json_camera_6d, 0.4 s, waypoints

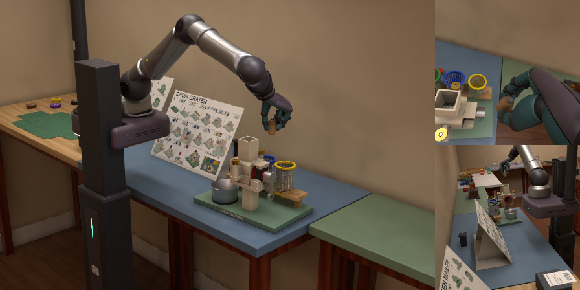R 167 -59 1823, -12 84 54, 90 -15 42, 18, tips 15 30 124, 24 62 126, 6 64 125, -10 43 56, -22 42 51. Base. Camera 1759, 0 -95 -32
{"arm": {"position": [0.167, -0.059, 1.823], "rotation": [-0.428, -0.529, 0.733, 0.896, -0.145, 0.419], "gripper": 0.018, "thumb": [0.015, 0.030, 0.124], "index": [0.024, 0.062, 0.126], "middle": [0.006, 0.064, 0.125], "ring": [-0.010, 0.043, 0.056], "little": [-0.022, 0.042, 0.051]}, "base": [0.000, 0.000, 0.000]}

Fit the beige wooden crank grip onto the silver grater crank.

{"arm": {"position": [0.171, 0.102, 1.851], "rotation": [-0.090, -0.563, 0.822, 0.996, -0.033, 0.087], "gripper": 0.003, "thumb": [0.017, 0.047, 0.119], "index": [0.022, 0.053, 0.122], "middle": [0.006, 0.056, 0.122], "ring": [-0.010, 0.043, 0.056], "little": [-0.021, 0.041, 0.051]}, "base": [0.000, 0.000, 0.000]}
